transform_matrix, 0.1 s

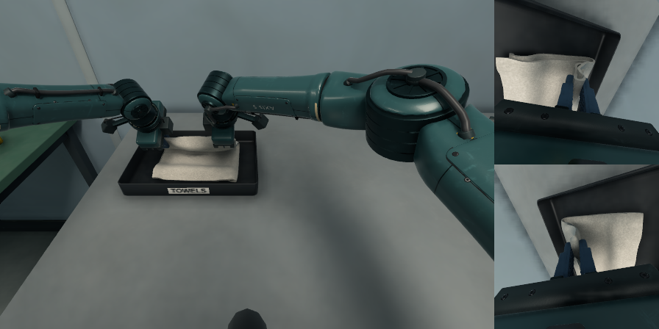R 650 53 892, 54 0 -84, -84 -1 -54, 11. L 671 228 869, 54 0 -84, 84 1 54, 12. Base. Head 0 40. Camera 114 0 1253, 77 0 -64, 0 -100 0
right matrix: 0.006 -0.844 0.537 0.650 -1.000 -0.005 0.003 0.053 0.000 -0.537 -0.844 0.892; gripper: 0.011
left matrix: -0.009 0.843 0.538 0.671 1.000 0.009 0.002 0.228 -0.003 0.538 -0.843 0.869; gripper: 0.012
base: 0.000 0.000 0.000
head: 0.001 0.699

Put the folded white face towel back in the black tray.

right matrix: 0.006 -0.844 0.537 0.647 -1.000 -0.005 0.004 0.053 -0.001 -0.537 -0.844 0.890; gripper: 0.009
left matrix: -0.009 0.843 0.539 0.669 1.000 0.009 0.002 0.228 -0.003 0.539 -0.843 0.868; gripper: 0.009
